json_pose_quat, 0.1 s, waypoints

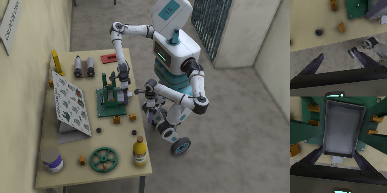R 425 -12 833, -3 2 -100, -34 -94 0, 120. L 380 250 895, 0 0 -100, -40 -92 0, 128. Base. Camera 991 1172 2251, -36 -58 -73, -87 49 4
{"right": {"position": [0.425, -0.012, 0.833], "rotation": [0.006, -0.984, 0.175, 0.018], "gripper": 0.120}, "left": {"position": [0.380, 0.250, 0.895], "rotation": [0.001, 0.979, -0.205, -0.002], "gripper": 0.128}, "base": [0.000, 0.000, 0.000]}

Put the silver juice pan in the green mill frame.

{"right": {"position": [0.432, -0.014, 0.834], "rotation": [0.005, -0.984, 0.175, 0.014], "gripper": 0.114}, "left": {"position": [0.380, 0.250, 0.896]}}
